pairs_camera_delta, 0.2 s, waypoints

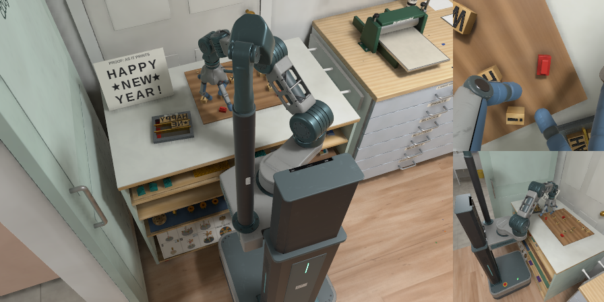R -49 -243 1631, 4 62 78, -83 46 -31, 30, tips 0 -25 158, 124 0 138, 0 25 157, -123 0 139. Base. Camera 1206, -5 -62 -78

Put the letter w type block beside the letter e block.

position x=+57 y=-29 z=+21 rotation rx=-0.3 ry=-4.5 rz=-5.7 grip=+1 index index_x=+0 index_y=+0 index_z=+0 middle middle_x=+0 middle_y=+0 middle_z=+0 ring ring_x=+0 ring_y=+0 ring_z=+0 | base forward=+0 left=+0 turn_left=+0.0
